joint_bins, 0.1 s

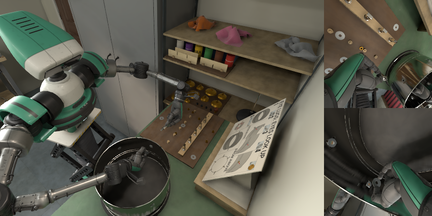R joints 88 64 -103 112 127 -36 119, 442 -58 115, 13 99 -1, 0 -1 -100, 12, tips 17 28 107, 18 64 108, 6 45 63, -10 43 56, -22 42 51. L joints 64 47 -59 79 112 -84 82, 495 127 129, -41 -89 -19, -32 -5 94, 0, tips 16 -39 124, 16 -54 125, 6 -45 63, -10 -43 56, -22 -42 51. Torso joints 344. Base. Camera 668 -486 833, -24 70 -68, 95 32 0

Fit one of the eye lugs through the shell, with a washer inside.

128 128 128 128 128 128 128 0 128 128 128 128 128 128 128 128 128 128 128 128 128 128 128 122 132 128 138 132 136 148 0 128 128 128 128 128 128 128 128 128 128 128 128 128 128 128 128 128 128 128
